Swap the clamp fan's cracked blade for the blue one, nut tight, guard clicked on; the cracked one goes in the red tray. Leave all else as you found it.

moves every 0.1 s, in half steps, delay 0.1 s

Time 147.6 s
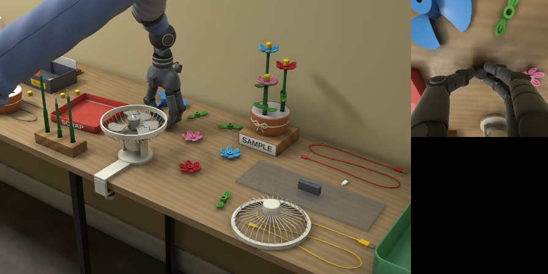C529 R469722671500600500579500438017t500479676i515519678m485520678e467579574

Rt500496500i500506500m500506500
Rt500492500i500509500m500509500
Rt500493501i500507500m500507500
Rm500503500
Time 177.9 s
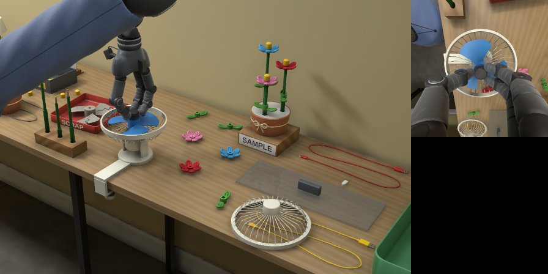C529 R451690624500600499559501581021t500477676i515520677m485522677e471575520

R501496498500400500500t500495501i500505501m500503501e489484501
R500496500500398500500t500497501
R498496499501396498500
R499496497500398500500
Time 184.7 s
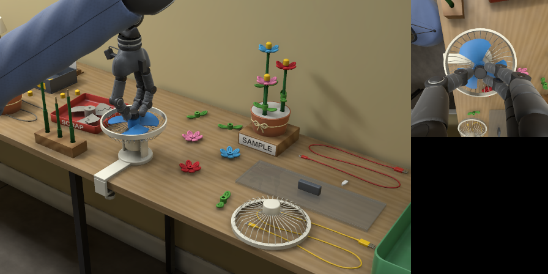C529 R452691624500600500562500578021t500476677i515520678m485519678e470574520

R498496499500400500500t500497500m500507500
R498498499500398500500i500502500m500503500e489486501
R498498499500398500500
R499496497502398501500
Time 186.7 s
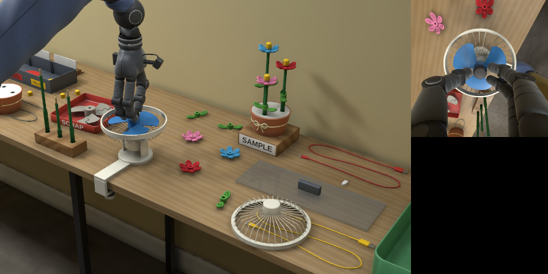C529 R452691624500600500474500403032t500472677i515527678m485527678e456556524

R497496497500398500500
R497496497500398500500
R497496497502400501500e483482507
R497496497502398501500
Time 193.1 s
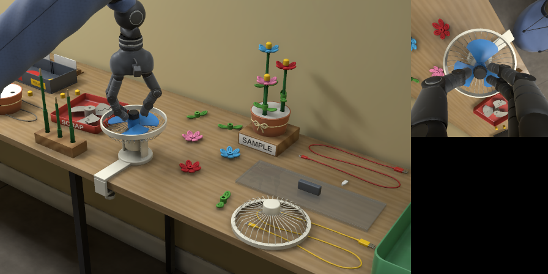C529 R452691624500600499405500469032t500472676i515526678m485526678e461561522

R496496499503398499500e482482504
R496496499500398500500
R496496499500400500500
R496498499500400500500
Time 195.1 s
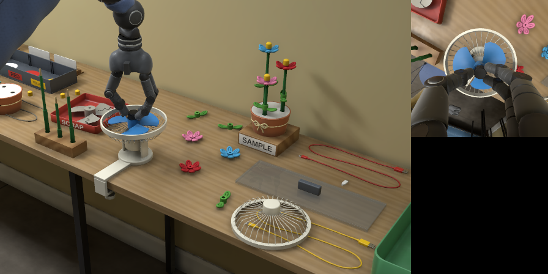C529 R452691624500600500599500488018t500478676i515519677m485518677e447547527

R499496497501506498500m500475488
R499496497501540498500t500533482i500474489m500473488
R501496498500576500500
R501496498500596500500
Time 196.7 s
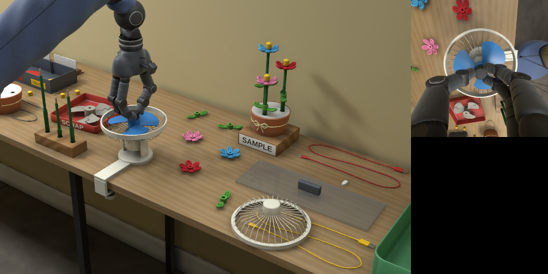C529 R452691625500600500423500436014t500480675i515517677m485517677e460561522

R497494497500600500500
R497494497499602502500
R497494497499602502500
R497494497500598500500e515518499
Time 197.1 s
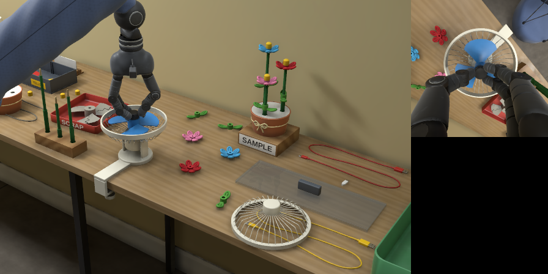C529 R453691624500600500400500502014t500481675i515517677m485517677e464565521

R495494496498590499500
R495494496500586500500
R496494499500584500500
R496494499500584500500
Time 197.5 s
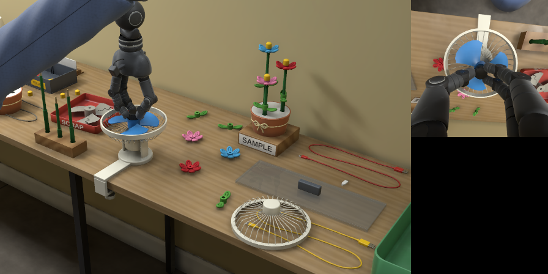C529 R452691624500600500417500556014t500481675i515517677m485517677e466569520

R496494499500584500500
R496494499502564501500e510518495
R496494499502532501500
R499494502500510500500i500478490m500472487
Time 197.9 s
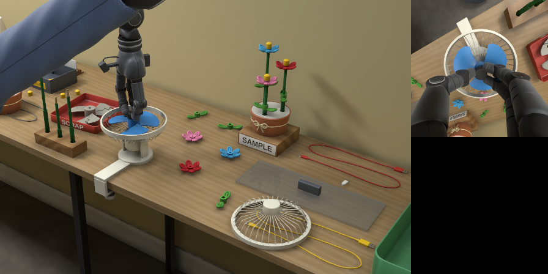C529 R452691623500600500460500591014t500481675i515515676m485519677e469572520

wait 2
Rt500531484i500480490m500472487
Rt500516494i500490496m500486495
Rt500499500i500500501m500500501
Rt500498500i500502500m500501500
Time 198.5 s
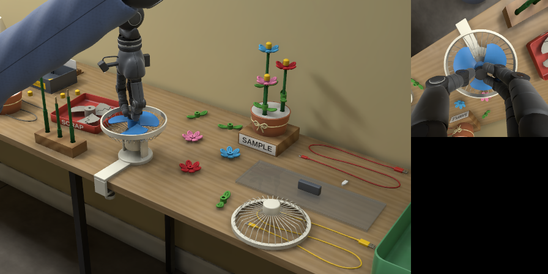C529 R452691623500600499461501592015t500480675i515515677m485519678e469572520

Rt500498500i500503500m500502500
Rt500498499i500504499m500503499
Rt500496500i500507500m500505500
R499496497t500494500i500508500m500505500
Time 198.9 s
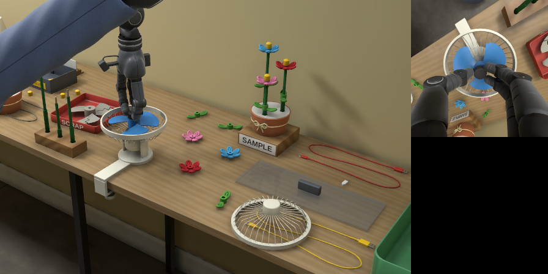C529 R452691624500600500461500592022t500476675i515519677m485522678e469572520

Rt500496501i500507501m500503500
R497486497t500490501i500511501m500509500
R498468499t500490501i500511501m500511500
R510458489
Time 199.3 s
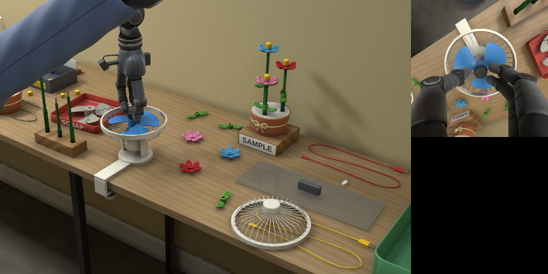C529 R452689624500600500462500592039t500468676i515530678m485529678e468571520

R526458473
R550468452500496500500
R569484435500492500500e488504430
R580494426500490500500e485506427
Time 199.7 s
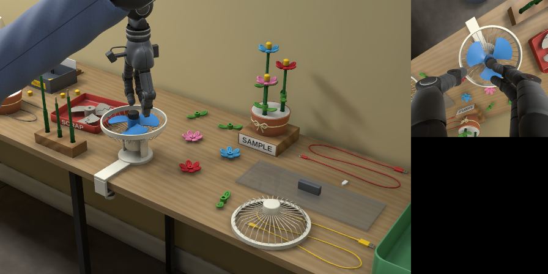C529 R460682617500600500460500592051t500462677i515536678m485536678e466569512

R586496424500490500500e482504430
R586496422499490497500
R587496420499490497500
R584498421499490497500
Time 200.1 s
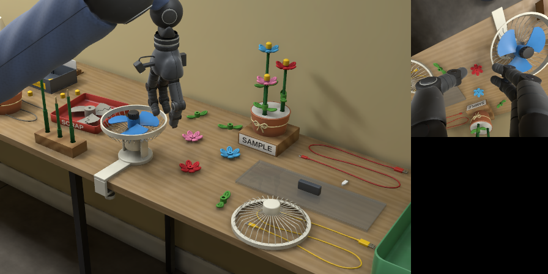C529 R478682601499600501453499588051t500462677i515536678m485536678e462570496

R586496422499490497500
R588496422499490497500
R586496422499490497500
R586498422499488497500e482488479
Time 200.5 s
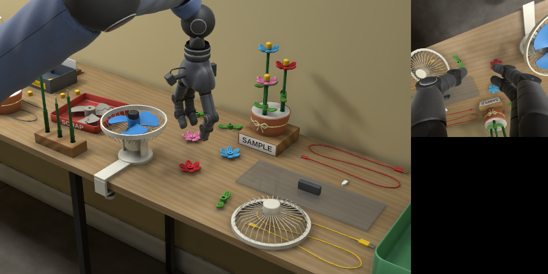C529 R496682585499600501447499585051t500462677i515536678m485536678e457570485

R586498422499488497500
R587496420499490497500
R586496422499490497500
R586498422499490497500
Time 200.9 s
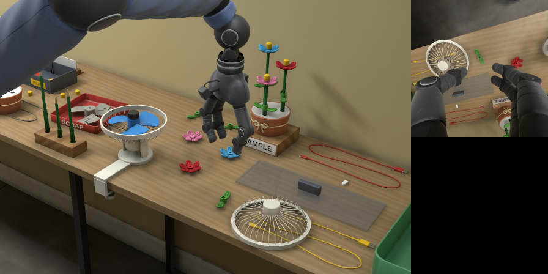C529 R515683569499600501440499580051t500462677i515536678m485536678e453568480

R586502424499490497500
R580516428499490497500
R576534433499490497500
R555554451
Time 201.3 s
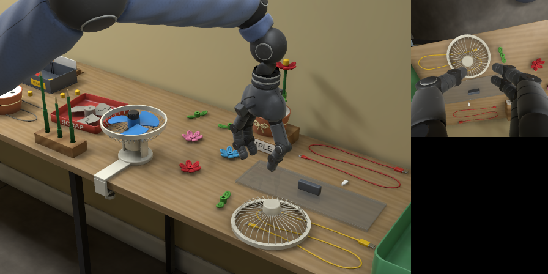C529 R532685553499600501435499576051t500462677i515536678m485536678e452567480

R531566472
R510562491
R498548499
R497528501
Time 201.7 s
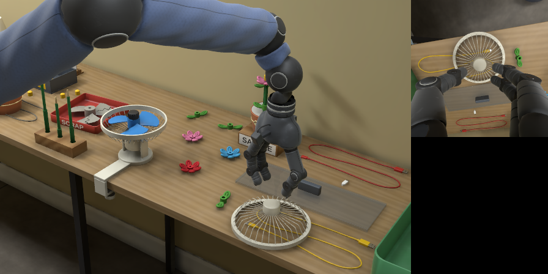C529 R539698548499600500433499575051t500462677i515536678m485536678e457573479

R497512501
R498502499
hold
hold
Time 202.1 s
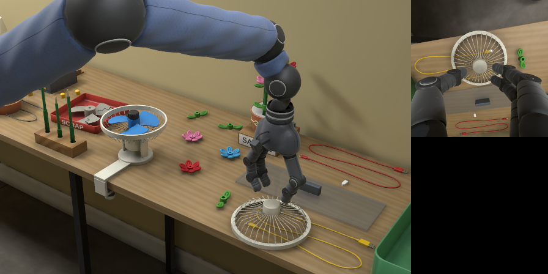C529 R538701548500600500433500575051t500462677i515536678m485536678e458575479

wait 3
R497498501
hold
hold
R498500499
R498514499
R499528497
R499538497
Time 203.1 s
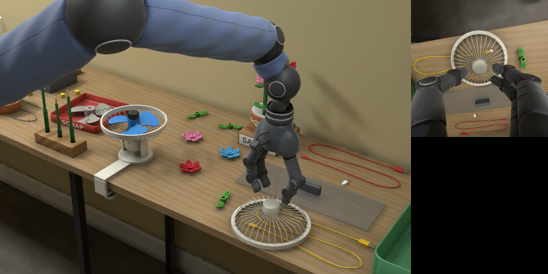C529 R538702548500600500433500575051t500462677i515536678m485536678e459576479

R500540500t500504500i500496500m500496500
R498534499t500512500i500488500m500488500
R498524499t500512500i500488500
R498510499t500511500i500489500m500489500
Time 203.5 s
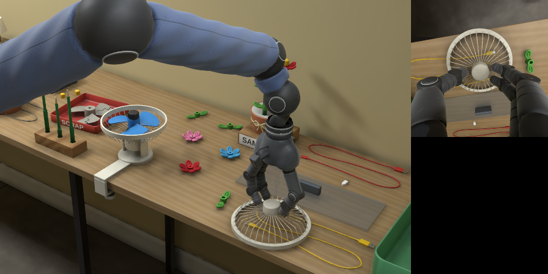C529 R539711548499600500433500575043t500466677i515532678m485533678e462580479

Rt500510497i500492498m500493498
Rt500523490i500482493m500484494
Rt500534482i500472488m500474489
Rt500534483i500472489m500473489
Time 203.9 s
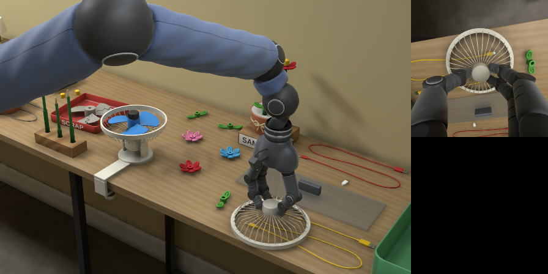C529 R538712548500600500433500575029t500474676i515526678m485526678e462581479

Rt500534483i500471488m500472489
R498500499
R498486499t500533484
R500466500
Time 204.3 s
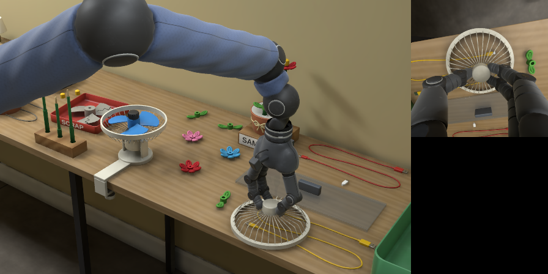C529 R538712548500600500433499575027t500476675i515526677m485525677e462581479

R500442500
R497418501
R496400499
R496390501
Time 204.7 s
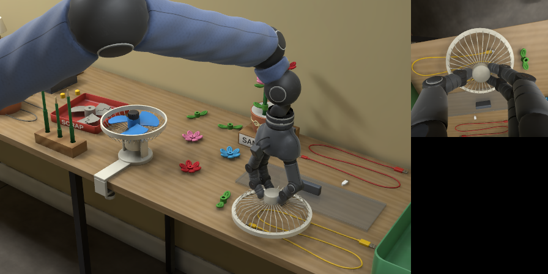C529 R539702548500600500433500575027t500476675i515526677m485525677e458576479

R489386509
R476390521
R452412543
R429442560
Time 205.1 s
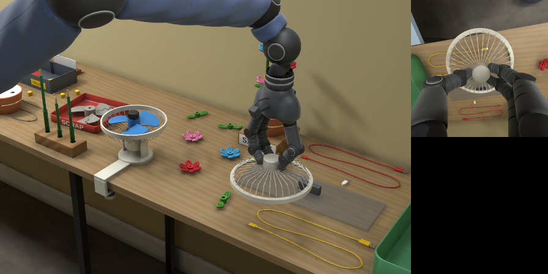C529 R536679550500600500433500575027t500476675i515526677m485525677e451565481

R416470573
R413488576
R412496578
R409498579e509502516
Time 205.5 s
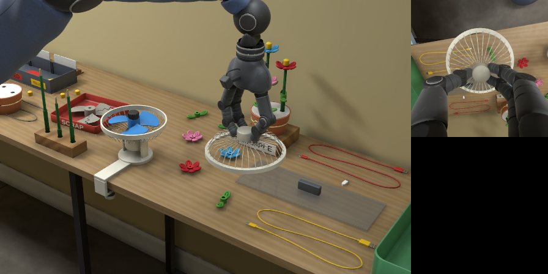C529 R521671564501600500433501575027t500476675i515526677m485525677e447561482

R408498578
R408498578
R407500580
R409500579
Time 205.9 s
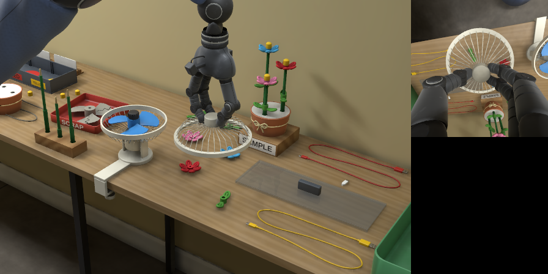C529 R502671580501600500433501575027t500476675i515526677m485525677e448560485

R409500579
R408498578
R408500578e525504551
R409498579
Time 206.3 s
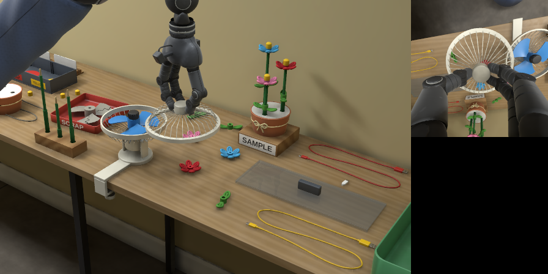C529 R484671596501600500433501575027t500476675i515526677m485525677e452561492

R408498578
R408500576
R413500576
R420506568
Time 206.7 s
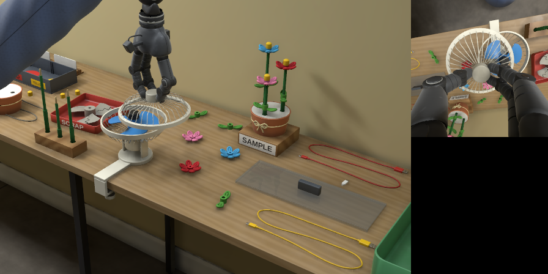C529 R465671613501600500433501575027t500476675i515526677m485525677e456560505

R441524549
R465540528e523518538
R486544510e523522520
R495532502e520522509
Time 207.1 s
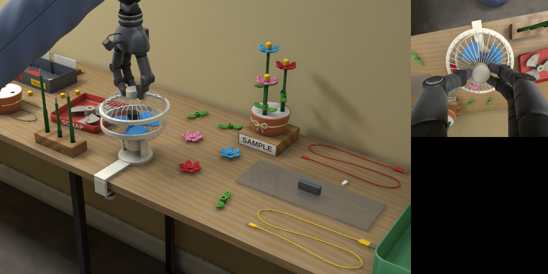C529 R453676623501600499433501575027t500476675i515526677m485525677e459560517

R496516499e516520501
R498506499
hold
hold
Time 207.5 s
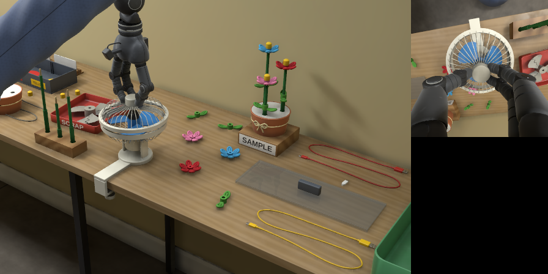C529 R452681624500600500433500575027t500476675i515526677m485525677e461562518

R497496497
hold
hold
hold
hold
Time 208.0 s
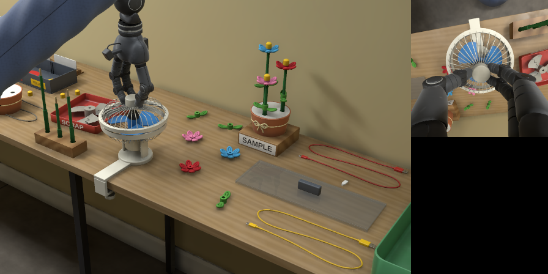C529 R452681624500600500433500575027t500476675i515526677m485525677e461563518

hold
R499496497
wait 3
R497502497
R495508496
R497512497
R496510499
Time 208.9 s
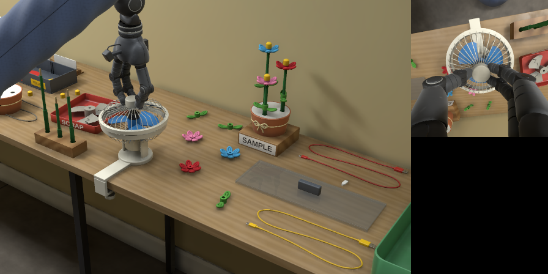C529 R452682624500600500433500575027t500476675i515526677m485525677e462563518

R498510499
R497512497
R497518497
R497526497
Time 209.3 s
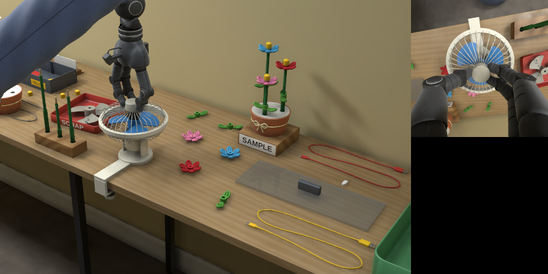C529 R452684624499600501433499575027t500475675i515526677m485525677e463565517

R498530499
R497532497
R497534497
hold
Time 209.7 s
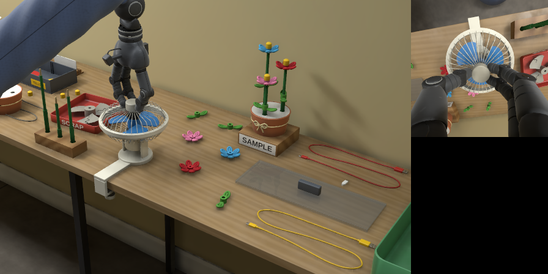C529 R452685624500600502433499575027t500475675i515525676m485525677e464565518

hold
R497520497
R497506497
R497498497
R497492497
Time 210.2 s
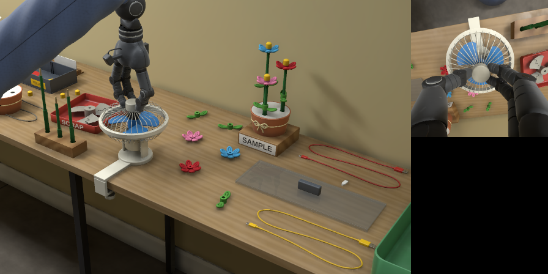C529 R452685624499600501433499575027t500475675i515525677m485525677e463565517

hold
hold
Rt500527489i500478493m500479493
R496494499t500509497i500492498m500493498
Rt500499500i500501500m500501500
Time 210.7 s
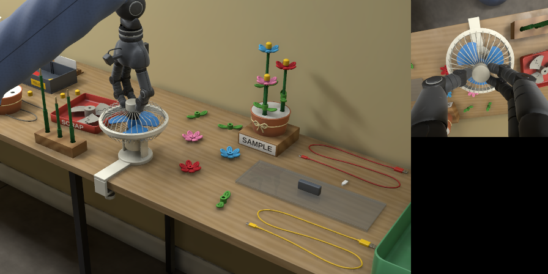C529 R452684624499600501433499575028t500475675i515525677m485525677e463565517

R497496497t500498500i500502500m500502500
Rt500497500i500503500m500503500
Rt500497500i500504500m500504500
Rt500487500i500513500m500513500
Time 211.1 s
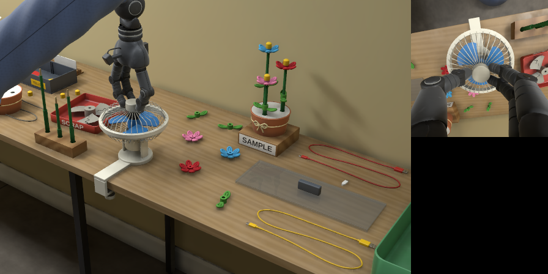C529 R452684624500600500433500575034t500472676i515528677m485528677e463565518

R498496499t500479501i500521501m500524500
R498486499t500473501i500526501m500527501
R498472499t500478500i500521500m500521500
R496456499t500486500
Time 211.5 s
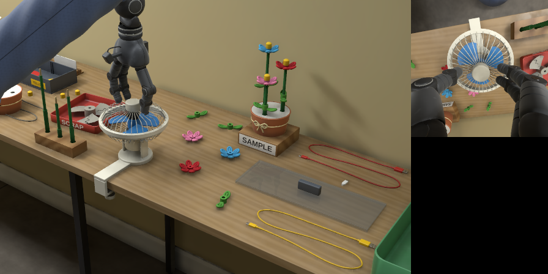C529 R452683624500600500433500575082t500448677i515551679m485553678e462564518

R497444497m500505500
R499432497
R498424499e465464490
R498426499i500501500e464464494
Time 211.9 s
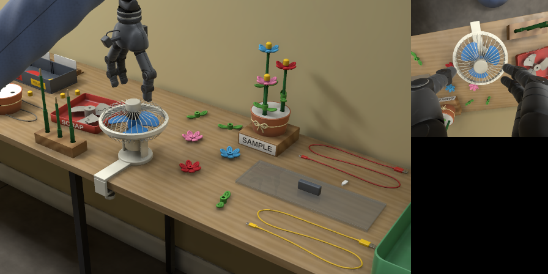C529 R452671623500600501433499575099t500438677i515560678m485561678e458560515

R496434499
R498448499
R498462499
R498478499
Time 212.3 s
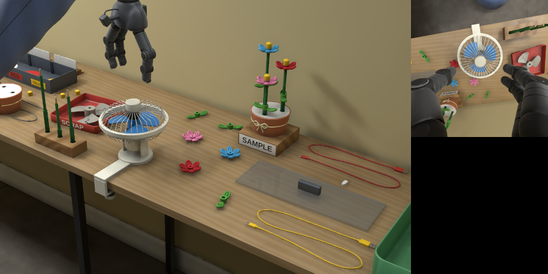C529 R452659624500600501433500575100t500438677i515560678m485561678e451553513

hold
hold
hold
hold
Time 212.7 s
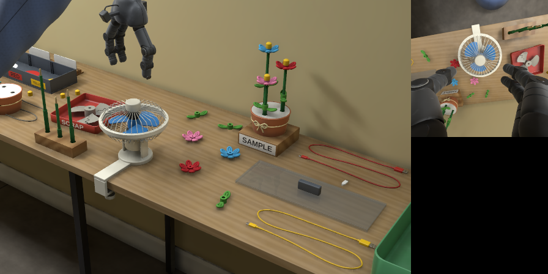C529 R452657624500600500433500575100t500438677i515560678m485561678e450552513

hold
hold
hold
hold
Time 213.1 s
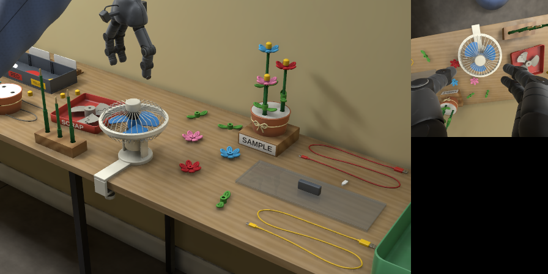C529 R452657624500600500433500575100t500438677i515560678m485561678e450552513

hold
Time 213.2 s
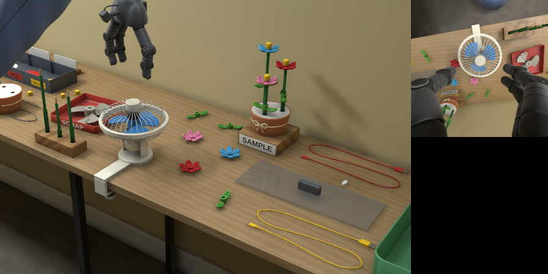C529 R452657624500600500433500575100t500438677i515560678m485561678e450552513

hold
hold
hold
hold
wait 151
done
